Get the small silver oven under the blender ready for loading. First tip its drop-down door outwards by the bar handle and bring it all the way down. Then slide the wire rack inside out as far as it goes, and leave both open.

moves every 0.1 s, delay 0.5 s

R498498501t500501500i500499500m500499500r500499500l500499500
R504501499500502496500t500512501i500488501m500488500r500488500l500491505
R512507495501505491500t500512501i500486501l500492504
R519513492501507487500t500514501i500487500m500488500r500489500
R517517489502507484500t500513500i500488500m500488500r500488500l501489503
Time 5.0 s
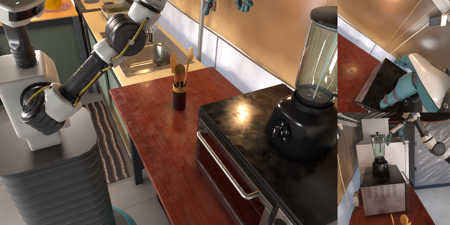C538 R538566457500600500592500540096t515488623i521606624m504606625r487607622l472604602e467578439

R511519488502508483500t500513500i500488500m500488500r500488500l500487502
R503522485503508482500t500512500i500488500m500488500r500489500l500488501
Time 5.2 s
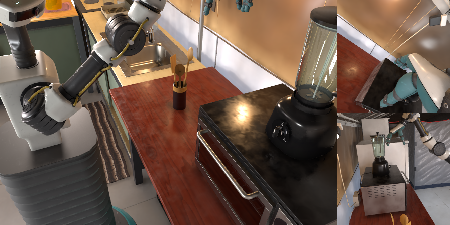C538 R539566457501600500592499539095t515492624i521601625m504603625r487603622l472602604e468579439

R498524483503508482500t500511500i500494500m500488500r500488500l500493499
R493528479504508482500t500503500i500495500m500495500r500495500l500499499
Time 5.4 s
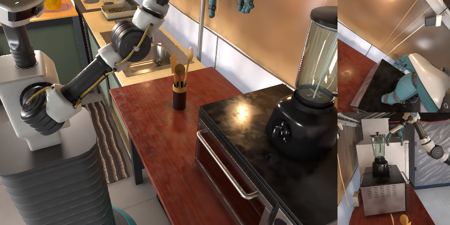C538 R544569455513599501594488533073t515503625i521589625m504592625r488593622l473593608e473588441

R491532477504508482500t500502500i500496500m500495500r500495500l500497500
R489535475504508482500t500499500i500499500m500499500
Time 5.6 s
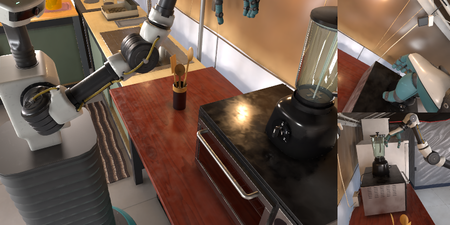C538 R547573453522598502593479529060t515510624i521583625m504586625r488586622l473586610e478600443

R487537475504508483500t501510498i500495499m500496499
R486539474504507483500t500501500i500499500m500499500r500499500
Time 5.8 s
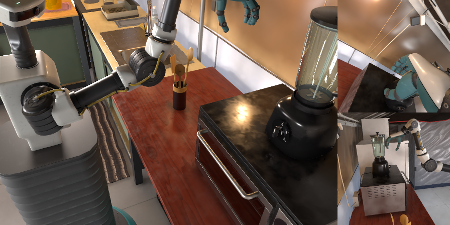C538 R548577449534594502591466524046t515516625i521577625m504578625r488579622l473579610e481612444

R485540474504507482500t500510498i500494499m500496499
R484541473503507482500t499498501i500501501m500500501
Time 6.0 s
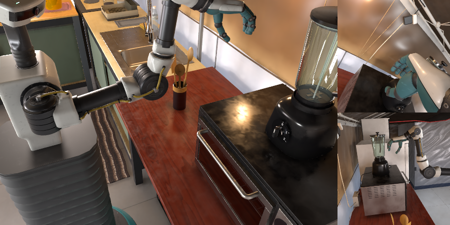C538 R546586444549587503586451516042t515518625i521574625m504575625r488576622l473578609e483626444

R483540473503507482500m500501500
R481540472502508482500
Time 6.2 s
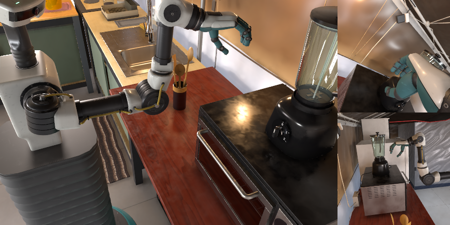C538 R545591439557582503582443511039t515520624i521574625m504574625r488575622l473576610e482641442

R479540473502508482500t500498500i500501500
R476539474501508483500
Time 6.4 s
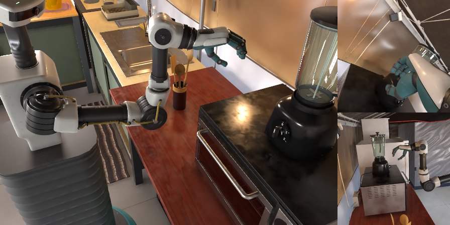C538 R542601433569572502572431504031t515525623i521570625m504572625r488574622l473576610e480656438

R474537476500507484500
R471536478499506485500
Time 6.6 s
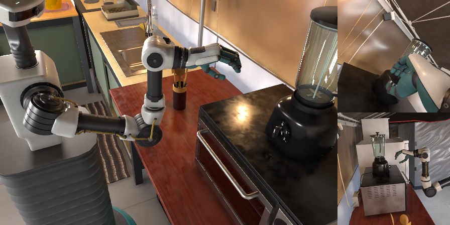C538 R539609427577563500563423499036t515522624i521572626m504573625r488574622l473576610e475670432

R469535481497506486500
R469533486496505488500
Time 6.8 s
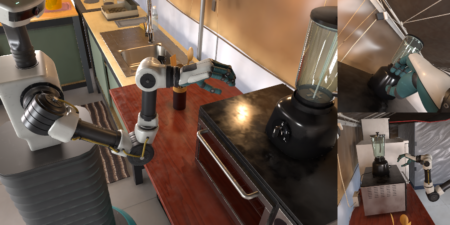C538 R536617421584553496553415495037t515521624i521573626m504573625r488574622l473576610e465685422

R470532491494504489500
R473530496494503490500
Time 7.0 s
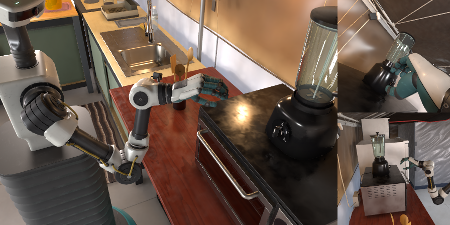C538 R532622417588546492546411493038t515521624i521573626m504574625r488574622l473576610e454696411

R477529499494502490500
R482533500494499491500
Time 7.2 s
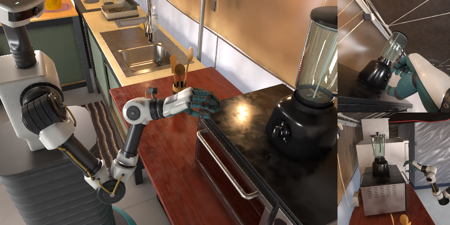C538 R526629413592537488536407493038t515521624i521573626m504574625r488574622l473576610e440702396

R487538501493497492500
R492531501495497495500
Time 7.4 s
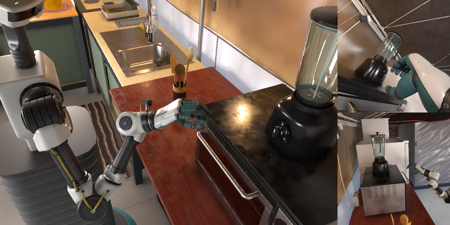C538 R520635410594529484529404495038t515520624i521573626m504574625r488574622l473576610e427702382

R497516501498499497500
R500503502499500499500
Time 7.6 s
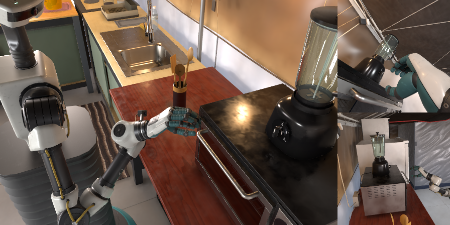C538 R515641410596522482522403499038t515521624i521573626m504574625r488574622l473576610e418698370

hold
hold
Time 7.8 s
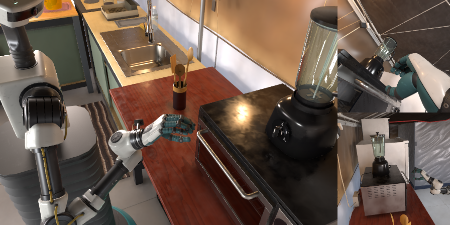C538 R511650410598514484515401505038t515520624i521573626m504574625r488574622l473576610e413690358

hold
hold
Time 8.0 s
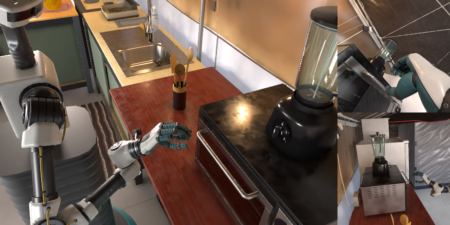C538 R511652410598513485514401506038t515520624i521573626m504574625r488574622l473576610e411688356

R501498502
hold
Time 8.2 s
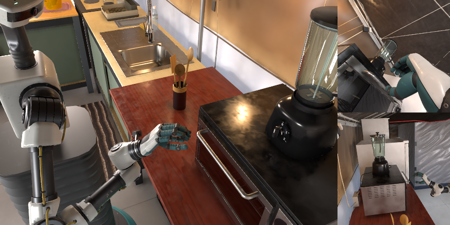C538 R511652410598513485514401507038t515520624i521573626m504574625r488574622l473576610e411688356

hold
hold
R516504499502500497500t500501500i500499500m500499500r500499500l500499500
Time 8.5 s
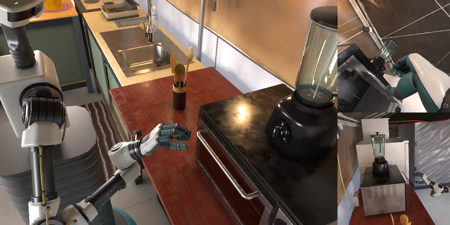C538 R511652410598513485514401506038t515520624i521573626m504574625r488574622l473576610e411688355

R532509497503500494500t500504500i500496500m500496500r500496500l500497500
R541510496503500494500t501510499i500494499m500498500l500496500
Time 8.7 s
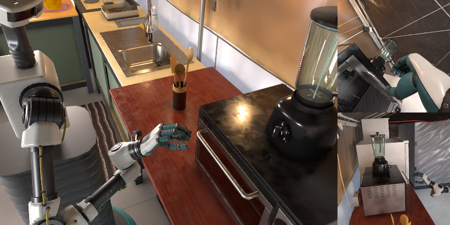C538 R511652410598513485514401507038t515520624i521573626m504574625r488574622l473576610e412688356

R537507497502500496500t500504500i500495500m500496500r500495500
R525503498t500503500i500495500m500496500r500494500l500496500
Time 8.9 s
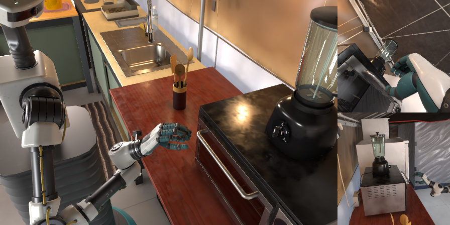C538 R511652410598513485514401507038t515520624i521573626m504574625r488574622l473576610e412688356

R513501499t500502500i500496500m500496500r500495500l500496500
R505499500t500503500i500494500m500495500r500494500l500495500
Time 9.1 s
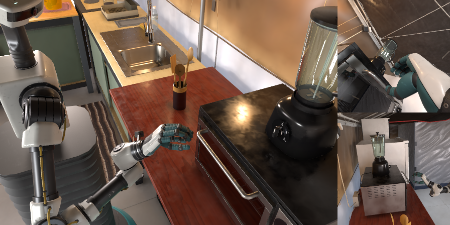C538 R516653409598509485510401504035t515522624i521572626m504572625r488573622l473575610e415690358

Rt500503500i500495500m500496500r500494500l500495500
Rt500503500i500495500m500495500r500494500l500494500
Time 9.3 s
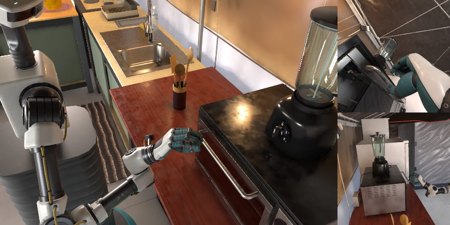C538 R524655408599506485507400503027t515527624i521568625m504570625r488570622l473572610e419691360

Rt500503500i500494500m500495500r500494500l500494500
Rt500503500i500495500m500495500r500494500l500494500
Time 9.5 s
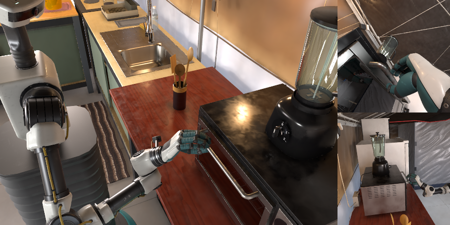C538 R528656407599506485507400503022t515528624i521564625m504567625r488565622l473569610e421691361

Rt500504500i500494500m500495500r500494500l500494500
R499499502t500504500i500494500m500499500r500494500l500494500
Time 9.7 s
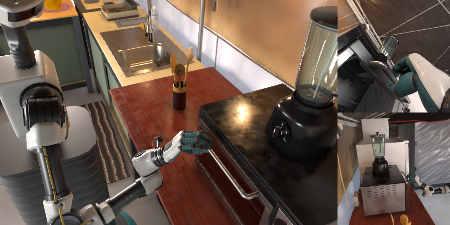C538 R528655407599506485507400503018t515530624i521561626m504564625r488562622l473567610e422691361

Rt500504501m500501500r500499499l500494499
Rt500509497i499493497m500496498r500497499l500495499
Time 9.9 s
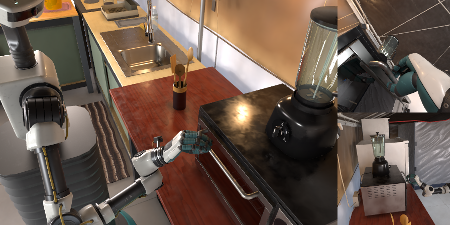C538 R528655407599506485507400503014t515531624i521558626m504561625r488559622l473563610e422691361

R497501500500500499500t503525489i498484492m500492496r501495498l500497500
R490502497500501498500t505538478i498476487m501488494r501495498
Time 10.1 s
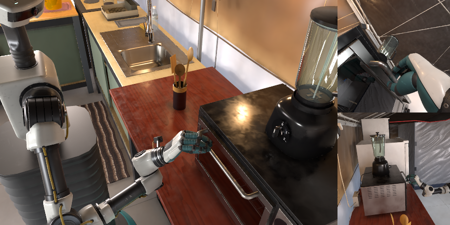C538 R528655407599506485507400503009t515533624i521555626m504559626r487555622l472559610e422691361

R481505493501502497500t505539477i499477487m501488494r501493497
R471508489502503496500t505538478i499477488m501487495r501492496l500499500
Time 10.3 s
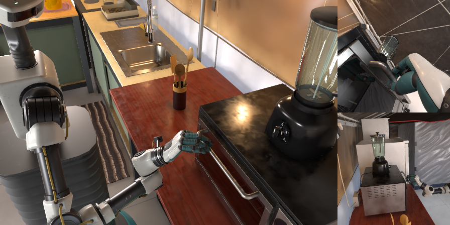C538 R528655407599506485506400503008t515534625i521555627m504560626r487554622l472555609e421691361

R462513486503504495500
R456520483503504494500
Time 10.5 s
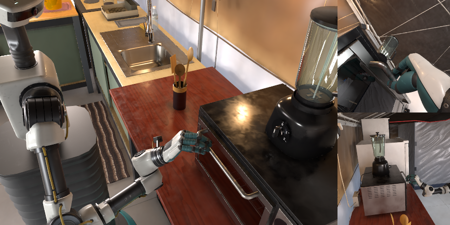C538 R528655407599506485506400503005t515536624i520553626m504558625r487554622l472553609e421691361

R454526483503504494500
R455532483504505493500
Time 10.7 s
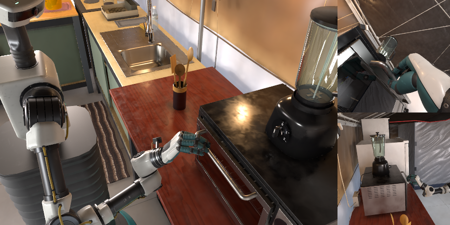C538 R525656406599504483504400502002t516538623i521552625m505558625r487554622l472552609e419690359

R458538484504505493500t503537479i498480490
R462542486504505493500
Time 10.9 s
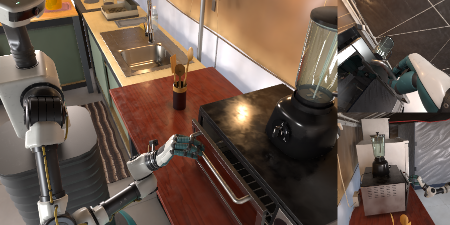C538 R519658403598500481500400501002t517538623i521551625m505558625r487554622l472552609e415688356

R467545488505505493500
R471549489505505493500
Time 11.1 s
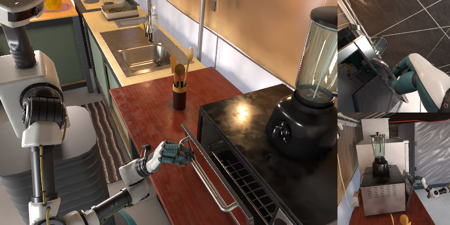C538 R507665398597495477495400499000t517538623i521550624m505557625r487553621l472551609e409686353

R476550491505505494500t502537478i499482491
R481551493505505494500
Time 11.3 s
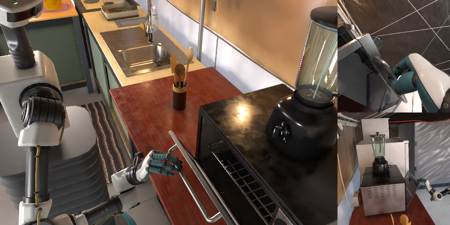C538 R501670395596492474491400497000t518538623i521549624m505557625r487553621l472551609e401687355

R487549495505505495500
R491546497504504495500t501537478i499484491
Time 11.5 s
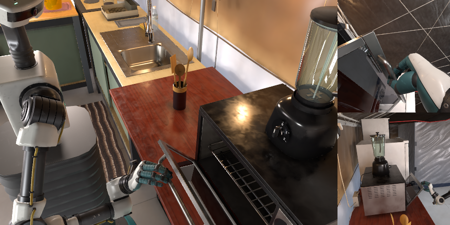C538 R494679392595487470485401495000t518538623i520549624m505556625r487552621l472551609e395690359

R495540499504503496500
R497534500504503497500
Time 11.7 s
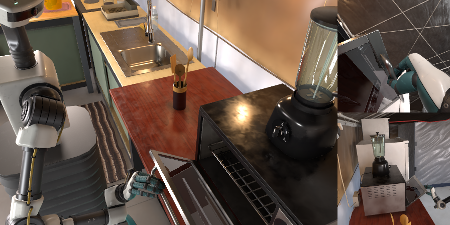C538 R489690390593484466480402493000t518538623i520548624m505556624r487552621l472551609e391694365

R498526500503502498500t500536479
R498520500502502499500
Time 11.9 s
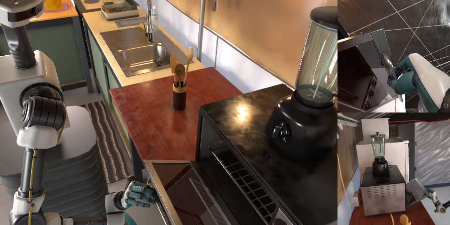C538 R487700389591481462475404490000t518539623i521548624m505556624r487551621l472551609e390698372

R498512500
R497506500501500500500t499536479
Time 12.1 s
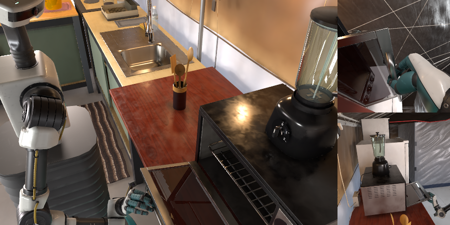C538 R486708389589478460471405489000t518539623i520548624m505556624r487551621l472551609e392702378

Rt499537478i499482491m500487494l500498500
Rt499536479
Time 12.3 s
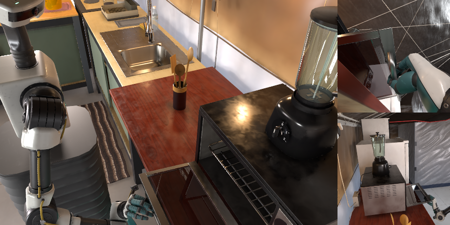C538 R486714389588477458469406488000t518539623i520548624m505556624r487551621l472551609e395704382

R497501499501500502500
hold
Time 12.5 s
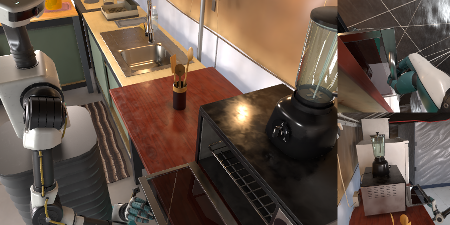C538 R486717389587476456468406488000t518539623i520548624m505556624r487551621l472551609e397705384

Rt499528486i499486493m500489495r501495498
R496501500t499510496i499495498m500496498r501498499
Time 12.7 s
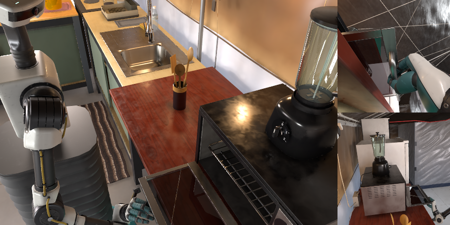C538 R486717389587475457467406487000t518540623i520549624m505556625r487552621l472550609e398705385

Rt500499500i501501500m500501500r500501500l500501500
R495501500t500497500i501503500m500503500r500503500l500504500
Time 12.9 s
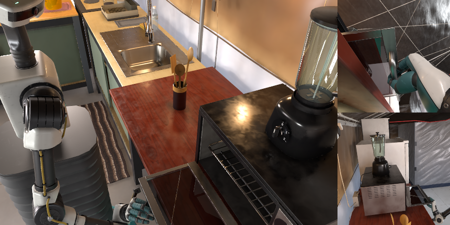C538 R486717389587476456467406487000t518540623i521549624m505556625r487552621l472550609e398705385

Rt500496500i501504500m500504500r500505500l499505500
R497500501t498490500i500517501m500509499r500512500l500518500
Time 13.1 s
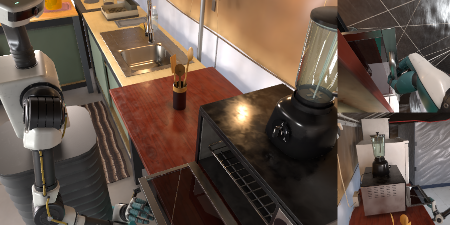C538 R486717389587476456467406487000t518540623i520549624m505556625r487552621l472549609e398705385

R498499501t496490501i500516500l500515500
R499499501i500511499m500503500r500508501l502508500
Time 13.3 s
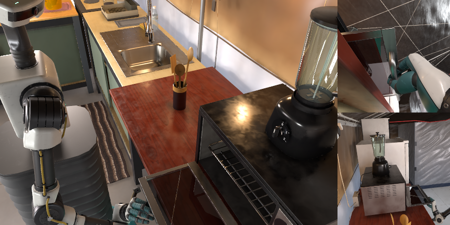C538 R486717389587476456468406487002t518538623i521551625m505559626r487552621l472550609e397705385

Rt498499501i500501500l501503500
hold
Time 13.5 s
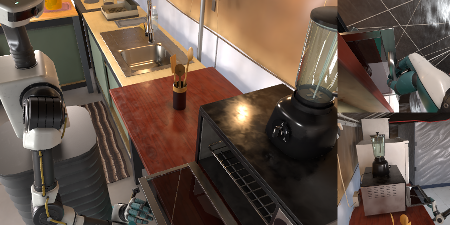C538 R485718389587477456468406487007t519535623i521553625m505560625r487555621l472553609e396705385

Rt500502500i500498501m499499500
hold
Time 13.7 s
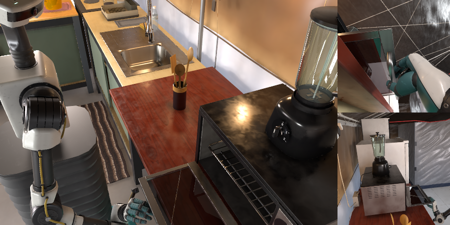C538 R484718389587477456468406486025t516527624i521567625m505567625r487564621l472566609e396705385

R496500503
R489501507
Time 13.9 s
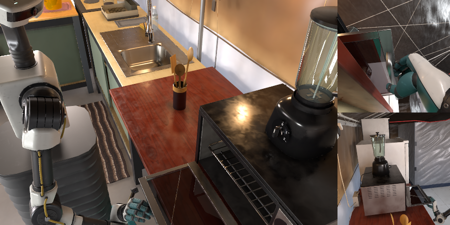C538 R484718389587477456468406486026t515526624i521567625m505566625r487565622l473566610e396705385

R476496504500501501500t500498500i500502499m500502500r500502500l500502500
R463484494500502503500
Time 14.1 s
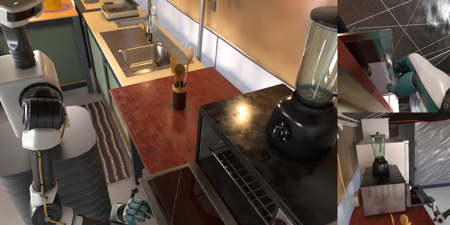C538 R484718389587477456469406486023t515528624i521565626m504565625r487566622l472568610e396705385

R460469488501502507500t500493500i500508500m500508500r500508500l500508500
R469456489502502510500
R488448498504502512500
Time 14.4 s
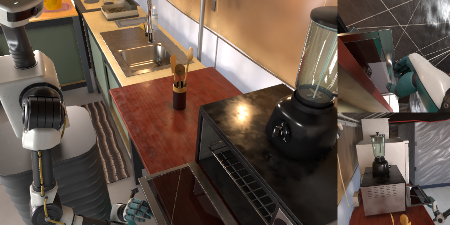C538 R483718390587477456469406486022t515528624i521565626m504565625r487566622l472568610e395705385

R511447509505501514500
R530452519505500517500
